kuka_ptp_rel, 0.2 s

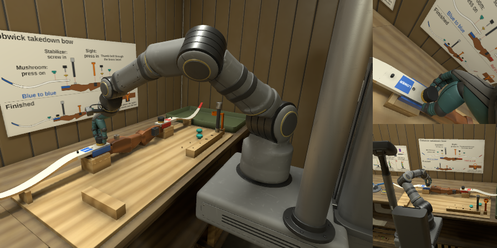R joints -63 50 -62 91 42 33 9, 581 139 112, -2 1 -100, 97 -25 -2, 35, tips 13 14 104, 21 62 105, 5 62 105. Torso joints 581. Base. Camera -30 577 388, 50 -82 -29, -85 -53 3

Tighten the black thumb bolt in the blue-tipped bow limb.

PTP_REL {A1 19.16, A2 -7.41, A3 19.90, A4 -0.33, A5 8.95, A6 1.03, A7 -37.57}
GRIP(33.6)
